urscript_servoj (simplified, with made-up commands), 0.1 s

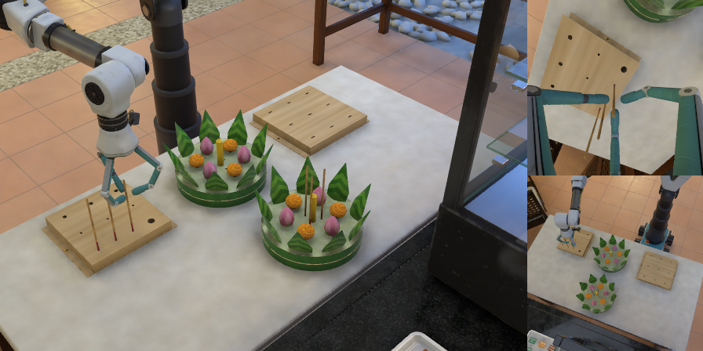R joints 70 62 -79 80 81 -80 17, 594 -528 113, 3 -1 -100, 100 2 3, 22, tips 0 -18 168, 15 9 168, -15 8 168. Torso joints 459. Base. Camera 1621 -1030 1056, -59 52 -62, 66 75 -1
servoj([1.2265, 1.0905, -1.3855, 1.3975, 1.4051, -1.3928, 0.2889])
rq_move(223)
set_thumb([0.000, -0.018, 0.168])
set_index([0.015, 0.009, 0.168])
set_middle([-0.015, 0.008, 0.168])
set_torso([0.459])
set_base([0.000, 0.000, 0.0000])

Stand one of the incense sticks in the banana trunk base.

servoj([1.2085, 1.0835, -1.3879, 1.3846, 1.3984, -1.3707, 0.2847])
